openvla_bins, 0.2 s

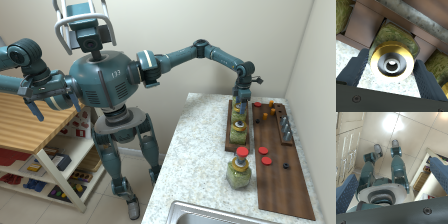R -366 1 661, 11 78 61, -95 26 -16, 110. L 366 -26 999, 11 78 61, 0 62 -79, 68. Base. Camera 761, -11 -78 -61

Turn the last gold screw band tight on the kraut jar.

128 128 128 128 128 128 255 128 128 128 119 67 80 159 128 128 128
